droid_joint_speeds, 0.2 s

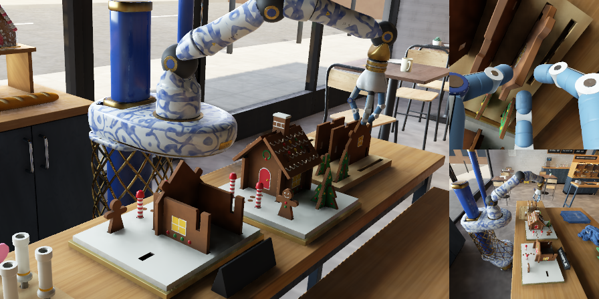R joints -12 50 32 63 -22 76 44, 554 280 155, -9 0 -100, 100 -4 -9, 25, tips 0 -21 146, 18 10 146, -17 10 146. Torso joints 578. Base. Camera 1176 -1193 573, -58 75 -33, 78 63 6

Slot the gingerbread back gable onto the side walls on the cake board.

[0.00, 0.06, -0.03, 0.07, -0.01, -0.13, 0.01, 0.87, 0.000, 0.006, 0.007, 0.003, 0.002, 0.010, -0.004, 0.004, 0.011, 0.000, 0.000, 0.000, 0.00]
